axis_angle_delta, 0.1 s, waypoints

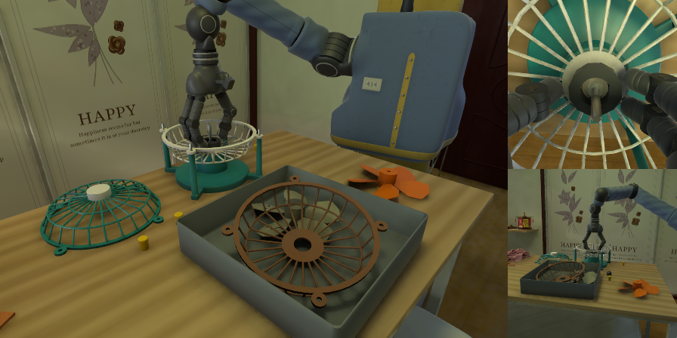R 714 -296 113, 0 2 -100, 98 -18 0, 56, tips 0 -40 176, 15 38 178, -15 40 178. Base. Camera 1295 236 384, -75 -51 -43, -56 83 -1

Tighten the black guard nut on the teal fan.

position: 0.0 0.0 0.0; rotation: 0.06 0.05 1.00 1.0; gripper: 5.8; thumb: 0.0 -0.1 0.0; index: 0.0 0.1 0.0; middle: 0.0 0.1 0.0
base: 0.0 0.0 0.0
